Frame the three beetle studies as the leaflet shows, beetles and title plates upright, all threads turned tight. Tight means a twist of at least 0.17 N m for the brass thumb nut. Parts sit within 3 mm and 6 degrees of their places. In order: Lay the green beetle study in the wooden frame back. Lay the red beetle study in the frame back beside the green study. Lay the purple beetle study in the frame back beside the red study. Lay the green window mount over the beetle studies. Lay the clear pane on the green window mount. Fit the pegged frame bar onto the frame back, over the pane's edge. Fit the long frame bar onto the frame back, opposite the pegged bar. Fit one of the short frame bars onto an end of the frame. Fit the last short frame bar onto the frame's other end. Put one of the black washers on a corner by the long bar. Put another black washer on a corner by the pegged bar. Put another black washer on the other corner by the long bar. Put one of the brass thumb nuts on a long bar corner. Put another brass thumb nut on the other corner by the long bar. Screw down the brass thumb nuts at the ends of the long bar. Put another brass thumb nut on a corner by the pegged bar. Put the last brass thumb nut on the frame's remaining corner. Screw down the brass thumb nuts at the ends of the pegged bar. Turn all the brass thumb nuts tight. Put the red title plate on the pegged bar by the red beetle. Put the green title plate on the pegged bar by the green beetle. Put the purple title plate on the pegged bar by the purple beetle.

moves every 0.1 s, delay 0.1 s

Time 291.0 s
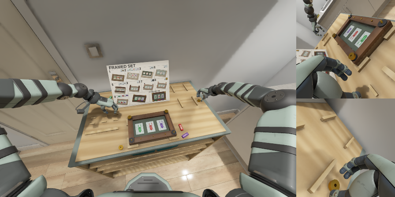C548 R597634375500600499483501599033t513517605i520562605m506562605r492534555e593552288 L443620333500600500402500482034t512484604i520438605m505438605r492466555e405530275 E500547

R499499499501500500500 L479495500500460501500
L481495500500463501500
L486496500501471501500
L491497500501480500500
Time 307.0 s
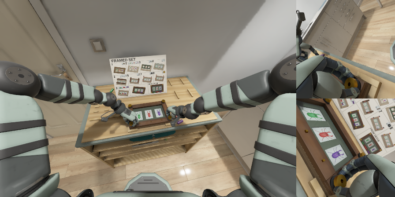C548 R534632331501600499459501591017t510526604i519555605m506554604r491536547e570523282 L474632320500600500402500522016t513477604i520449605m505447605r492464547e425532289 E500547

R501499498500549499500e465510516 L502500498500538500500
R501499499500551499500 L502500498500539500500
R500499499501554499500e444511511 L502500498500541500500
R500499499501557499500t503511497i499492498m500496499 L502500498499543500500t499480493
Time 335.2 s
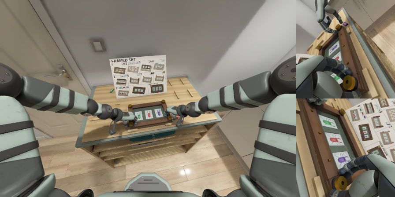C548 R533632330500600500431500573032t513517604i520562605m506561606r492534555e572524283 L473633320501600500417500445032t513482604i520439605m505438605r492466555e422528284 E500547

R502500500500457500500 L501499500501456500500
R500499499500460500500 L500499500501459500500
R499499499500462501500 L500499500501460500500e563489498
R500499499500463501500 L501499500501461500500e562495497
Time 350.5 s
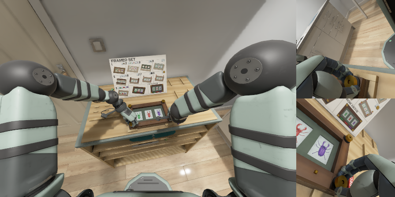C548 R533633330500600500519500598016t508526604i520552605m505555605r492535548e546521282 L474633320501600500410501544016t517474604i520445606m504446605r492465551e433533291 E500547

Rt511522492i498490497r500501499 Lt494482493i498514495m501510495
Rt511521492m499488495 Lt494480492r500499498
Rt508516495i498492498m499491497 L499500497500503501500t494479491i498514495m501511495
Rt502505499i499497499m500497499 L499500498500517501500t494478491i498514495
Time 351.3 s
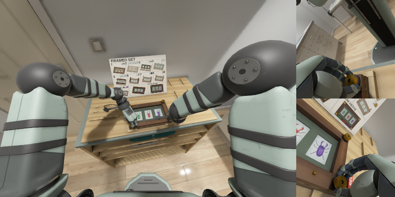C548 R533632330500600500520500598018t508524604i521553605m506556605r492536547e545521282 L474633321501600500426501567015t518473604i520444605m503448605r492464548e439536294 E500547

Rt500498499i500502499m500504500 Lt490476489m502510495
Rt502493500i500507499m500507500r500500502 Lt489477490r500499499
Rt503492500i499509499m500505500r500499504
R499499498t504495501i499506500r500499505 Lt488478490i498516495m502509495
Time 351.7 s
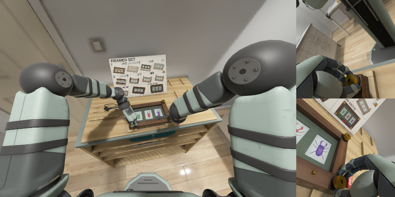C548 R533632330500600500520500598025t508521604i521557605m506560605r492535548e545521282 L474633321501600500429501570015t518473604i521444605m503448605r492464547e439536294 E500547

R498499497r500499505 Lt487479491i498515496
Rm500499500 Li498514496m502508496
Ri500499500r500500503 Lt494481492i497517495m501509496
Lt510489497i497512497m500507498
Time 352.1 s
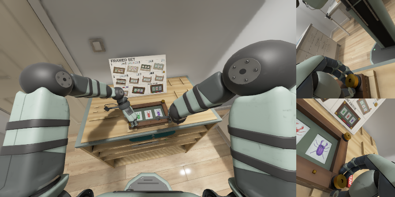C548 R533632330500600500520500598034t512516605i520563605m506563605r492534553e544521282 L474633321501600500429501570012t507471603i521444606m504449604r492463547e439536294 E500547

Lt512500502i498508498m500503499
L493500498t511503503i498506499m500501500
Lt509503503i498505499m501500500
L494501497500498501500t508509503i499500499m501495500r500502503
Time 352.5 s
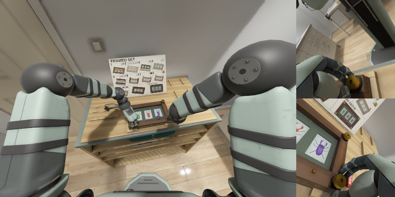C548 R532632330500600500520500598033t512516605i520562605m506562605r492534556e544521282 L474633320501600499430501571002t502463600i521447606m505451604r492463547e439536294 E500547

L494501497t509516504i500495499m501490501r500503506
Lt507516503i500493499m500488501r500502506
L495501496499497500500t509514502i499494500m501489501r500501505
L496500495499497500500t505508501i498496500m501489502r500500504
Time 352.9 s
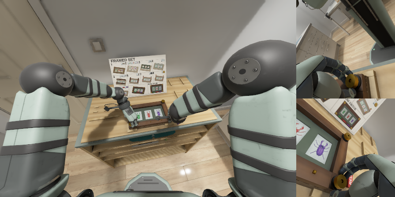C548 R532632330500600500520500598033t512516605i520562605m506562605r492534556e544521282 L474633321500600500429500570020t509476604i521442605m504446604r492466552e439536294 E500547

L499499498500493500500t503504500i499498500m501495500
L500500500500487501500t501501500i499500500m500500501
L501500500500477500500t499499500i500501500m500502500
L501499499501467500500
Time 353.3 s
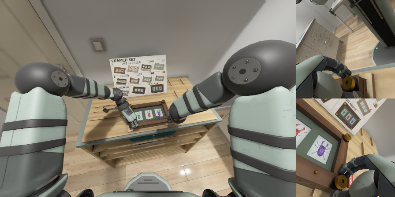C548 R533632330500600500520500598033t512516605i520562605m506562605r492534556e545521283 L473633320500600499422501563034t513483604i520438605m506437605r492466555e437535294 E500547

R500499499 L500500498501460501500m500502500
L500500498500458501500e475490486
L500500498500458500500
L501500499501458500500
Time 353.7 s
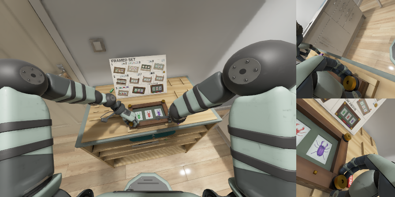C548 R533632330500600500520500598033t512516605i520562605m506562605r492534556e545521283 L473633320500600499401500514031t512483605i519439605m506439605r492466555e428531289 E500547

L500500499501467500500m499500500
L500499500500483500500
hold
Lm500499500
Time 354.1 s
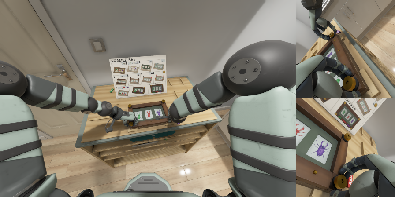C548 R533632330500600500520500598033t512516605i520562605m506562605r492534556e545521283 L473633320501600500405501469031t512483605i519439605m505440605r492466555e423528285 E500547

L501500499
Lt500496500i500503500m501503500
L501499498501501500500t500494500i500505500m500505500
L501499498501503501500
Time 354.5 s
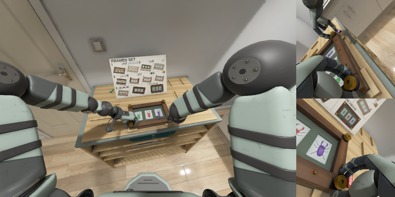C548 R533632330500600500520500598033t512516605i520562605m506562605r492534556e545521283 L473633320501600499405501469031t512482605i519439605m505440605r492466555e423528285 E500547

L501499499500504501500t500495500i500505500m500505500
L500500500500507500500t500495500i500505500m501500500
L500500500500510499500t500500499i500501500m500501500
L499500499500519500500t501489497i500504499m500505498r500500499
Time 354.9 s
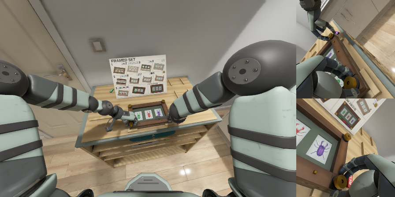C548 R533632330500600500520500598033t512516605i520562605m506562605r492534556e545521283 L474633320500600500403500475021t513477605i520444606m505444605r492466555e423528285 E500547

L500500499500532500500t500493498i500503499m500504499r500500498
L500500500500532500500t499492499i500505499m500505499
L500500499500518500500t498492498r500500498
L500500498t498491497i499506498
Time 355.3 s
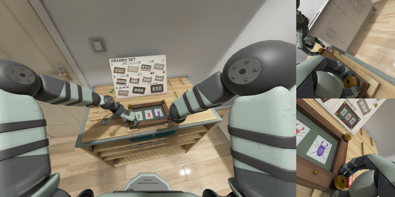C548 R533632330500600500520500598033t512516605i520562605m506562605r492534556e545521283 L473633320501600500401501511019t515476604i520444606m505445605r492466554e427531288 E500547

Lt498490497i499507498m500504498
Lt498489497i499508498m500505498r500499499
L500500498499509500500t499488497
L500500498499525500500t499487496i499509498m500506498r500499499
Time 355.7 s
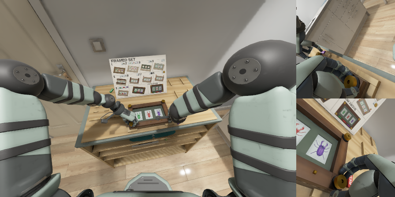C548 R533632330500600500520500598033t512516605i520562605m506562605r492534556e545521283 L473633320501600500401501516018t513475604i520444605m505446605r492466553e427531289 E500547

L500500498500529500500
L500500498500517501500t498485495i499511497m500507497r500500499
L499500497
Lt495483494i499512496r500500498
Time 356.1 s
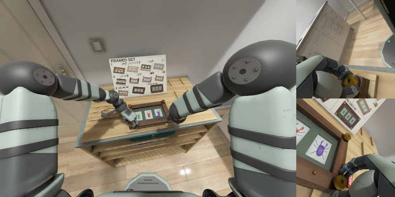C548 R533632330500600500520500598033t512516605i520562605m506562605r492534556e545521282 L473633320501600500411501545017t517475604i520443606m505447605r492465552e432533291 E500547

Lt495482493i498513496m501507497
Lt497491497i499506498m501504498r500500499
Lt501500500i500500501m501500500r500500501
L498500497499499500500t500501500i500499500m500499500
Lm500499500
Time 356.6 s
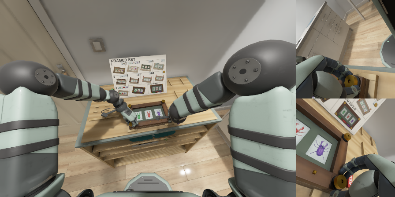C548 R533632330500600500520500598033t512516605i520562605m506562605r492534556e545521282 L473633320500600500411500545018t517475604i520443606m505446605r492465550e432533291 E500547

Lt499501500i500499500m500499500
Lt500501500i500499500m500499500
Lt500505500i500495500m500495500
Lt498507500i500494499m501492500r500501502
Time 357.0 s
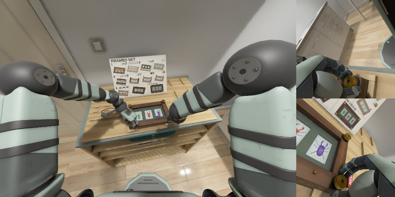C548 R533632330500600500520500598033t512516605i520562605m506562605r492534556e545521283 L473633320501600499411501545022t517476604i520441606m504444605r492465551e432534292 E500547

L500500498t497506500i500495499m501492500r500501503
Lt497504500i500499500r500501503
R500498499 L501498499i500501500m501498500r500500503
R500492499 L501492499t498501500i500502500m501500500
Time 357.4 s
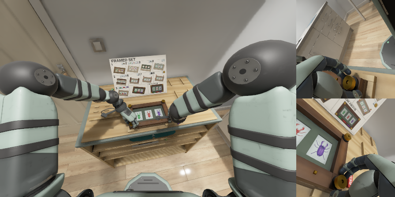C548 R533632330500600500520500598033t512516605i520562605m506562605r492534556e545521283 L473633320501600499411501545034t514483604i520436605m505437605r492466554e432534292 E500547

R500486500500498500500 L501486500501498500500m500502500r500500501
R499484506500491500500 L500484502501491500500
R498487513500481500500 L499487506500482500500
R497493523500469500500 L498493512500470500500
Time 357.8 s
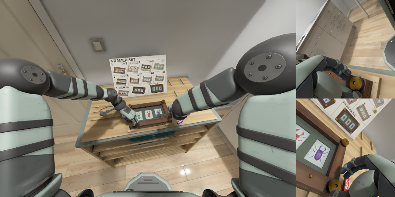C548 R532627332500600500512500599033t512516605i520562605m506562605r492534556e548519280 L473628321501600500407501537034t513483604i520438605m505438605r492466555e431531290 E500547

R496498530500460501500 L498497517500460501500
R496500534500456501500 L498500518500456501500
R495500535500454501500 L498500518500455500500
R495500534501453500500 L497499518501455500500
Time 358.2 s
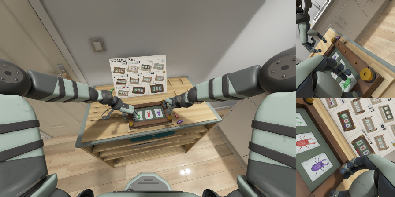C548 R530626345500600499456501590033t512516605i520562605m506562605r492534556e565523283 L472627328500600499402500481033t513483604i520438605m505438605r492466555e424528285 E500547

R495500534501454500500 L496499518501455500500
R494499533501456501500 L497500518501455501500
R495499531500459501500 L497500518500454501500e521493502
R497500524500467500500 L498499518501454500500
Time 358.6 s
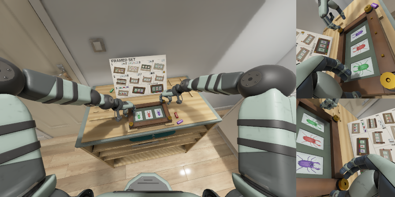C548 R527626359500600500411500545033t512516605i520562605m506562605r492534556e569537293 L471627336500600500434500425033t513483604i520438605m505438605r492466555e426525283 E500547

R498500515501477500500 L498499518501454500500
R498498507501488500500 L498499517501455500500
L498499517501454500500
L497499517500454500500
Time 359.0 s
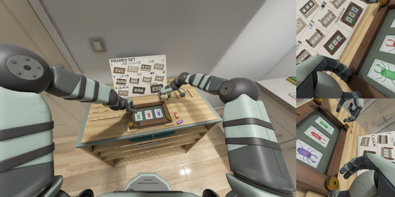C548 R526626365501600500401501517033t512516605i520562605m506562605r492534556e566550299 L469627344500600500494500400033t513483604i520438605m505438605r492466555e441523284 E500547

R500499498 L497500518500454500500
L497500518501456500500
L497500516501459501500
L497500512500467501500
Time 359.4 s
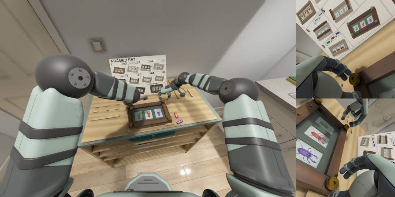C548 R526626365501600500402500517033t512516605i520562605m506562605r492534556e566550300 L468628352500600501555500417033t513483604i520438605m505438605r492466555e458528288 E500547

L498500508500477500500
L498499503501488500500
hold
hold
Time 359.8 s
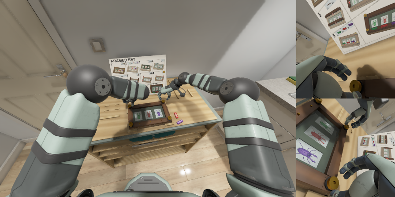C548 R526626365500600500402500518033t512516605i520562605m506562605r492534556e566550299 L468628355500600501577501436033t513483604i520438605m505438605r492466555e466535291 E500547

hold
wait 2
L498499499
L498499499
hold
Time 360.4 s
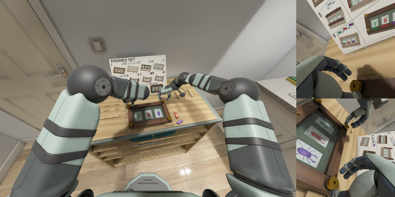C548 R526626365500600500402500518033t512516605i520562605m506562605r492534556e566550299 L467628355500600501577501436033t513483604i520438605m505438605r492466555e466535291 E500547

hold
R498505498t500501500 L498505499i500501500
R498511497 L498511499
R498514498 L498514499
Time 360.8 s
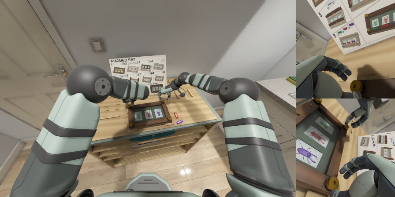C548 R526627365500600500402500518033t512516605i520562605m506562605r492534556e566551300 L467628355499600501577501436033t513483604i520438605m505438605r492466555e466536291 E500547

R499512498 L499512499
R499507498 L499507498
hold
hold
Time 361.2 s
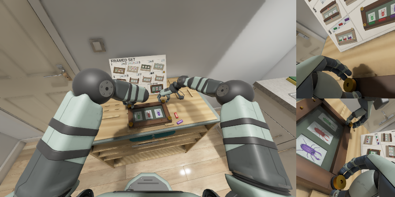C548 R526632365500600500402500518033t512517605i520562605m506562605r492534556e566553300 L467633355499600501577501436033t513483604i520438605m505438605r492466555e466539293 E500547

hold
R500499499500501500500t500502500m500498500 L500499499500501500500t500499500i500501500m500501500
R500498499t500506500i500496501m500495500 Lt500495500i500505500m500505500
R500498498500503500500i500492501m500495500 L499499499500503500500t500492500i500508500m500508500
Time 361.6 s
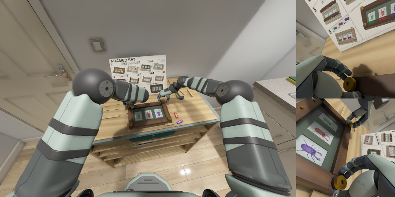C548 R526632365500600500402500518032t512517605i520562605m506561605r492534556e566553301 L467633355499600501576501435033t513483604i520439605m505438605r492466555e466539293 E500547

R499499498500505500500t500505500i500490500m500495500 L499499499500505500500t500495500i500505500m500505500
R499499498500511500500t500505500i500494500m500494500 L499499499500511499500t500495500i500505500m500505500
R499499499500518500500t500505500i500496500 L499500499500518499500t500499500i500501500m500501500
R499499499500532500500t501503499i499497499m499498499 L498500498500533500500t500493498i500503499m500503499r500500499
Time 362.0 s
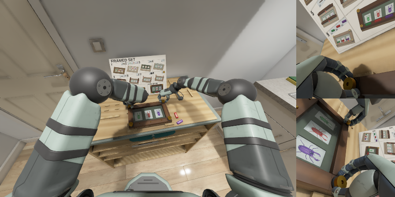C548 R526632365500600500404500526020t512523605i521554606m506556606r492534556e566551300 L467633355500600500571501429021t513478605i520445605m505444605r492466555e464537292 E500547

R499499499500546499500t502510497i499494498m499495497r500500498 L498500498500546500500t500491498r500500498
R499499498500553499500t503515495i498492497m499492496e491474489 L498500498500552500500t499489497i499505499m500505498
R500499499501554499500t503516495i498491497r500500497 L498500499499554499500t498489497r500500498
R500499499500554499500t504516494i498490496m500490496 L498500499499554499500t497489497i499505499m500506498r500500498
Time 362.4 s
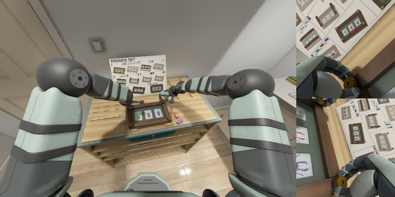C548 R526632365500600499435501576017t511525604i521553606m505556605r492534554e564540296 L467633355500600501519501402018t515477604i520446605m505445605r492466554e452530291 E500547

R500498499500554499500t504517494r500500498 L498500499500554499500t496488497i499505499r500500498
R501498499500554499500m500488495r500500498 L498500500500555499500t495487496i500506498r500500498
R501498500500555499500i497490497r500500498 L499500500500555499500
R502498500500555499500 L499500500500555500500t493485495i500507498m500507498r500500498
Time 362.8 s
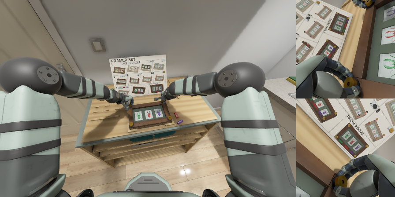C548 R526632365500600499497501600016t511526604i521553605m505557605r492534552e551536295 L467633355501600500454500411017t517476604i519447605m505446605r492466552e435532291 E500547

R502498499500552499500t506516495r500500498 L498500500500552500500t492484495i499507498
R502498498500534499500 L497500500500534500500
R502498497500514499500 Lt490484494i498508497m501509496r500499498
Rt506516494r500501498
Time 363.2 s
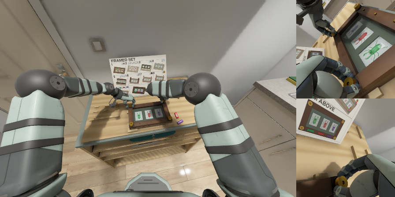C548 R526632365500600500567500575015t511526604i520551605m506557605r492534550e535545296 L468633354501600500405501469014t520473604i520448605m504446605r492466550e431542295 E500547

Lt487485494
R502499496t505512497i498493498m499491497 Lt495490497i499506498m500508497
Rt501504499i499498499m499497499r500499501 Lt497496499i500502500m499503499
R503499497499499500500t500499500i500500499m500499500 L497499501500499501500t501500500i500499500m499500500r500500501
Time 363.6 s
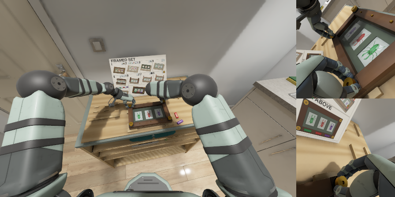C548 R525632365500600500568500573015t511527604i520552605m507557606r492535548e534545296 L467633354502600500404501471014t519473604i520448605m505446605r492465548e430542296 E500547

R503500497i500500499m500500499 Lt501501500i500498500m499499500
R503500497500498500500t500499500i499500500 L498499501500498501500t500502500
R502500498500498500500t500499500i499500500m500501500 L498500500500497501500i500499500m500500499
R502500498499496500500t499497500i499502500m500503500 L499500500500496501500t499504500i500497500m500498500
